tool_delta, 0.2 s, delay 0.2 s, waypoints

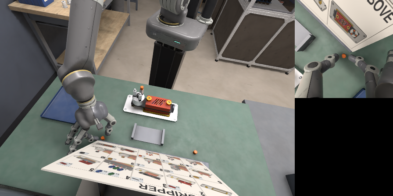R -145 594 232, 14 96 -26, -85 -1 -52, 28, tips 0 -27 176, 30 125 157, 0 25 178, -30 124 157. Base. Camera 641, 7 80 59, 100 -9 0

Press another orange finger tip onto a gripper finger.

R501500502500499501501t500499500i500499501m500500500r500500501 B500500500
